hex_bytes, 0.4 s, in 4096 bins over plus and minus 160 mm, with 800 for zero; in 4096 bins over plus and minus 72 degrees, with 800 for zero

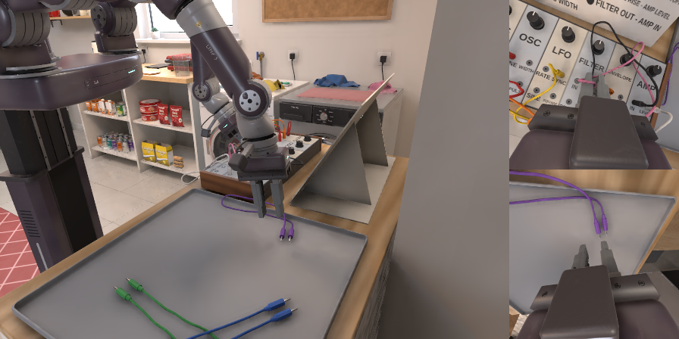R 22 352 570, 13 99 -11, 95 -16 -26, 26. L -6 351 898, 61 76 -21, -33 0 -94, 10. Base. Camera 1286, -1 42 91, 100 3 0

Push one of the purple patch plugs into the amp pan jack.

7FA8498388217DF7D7B927FE8027FB800800800FF3800800800
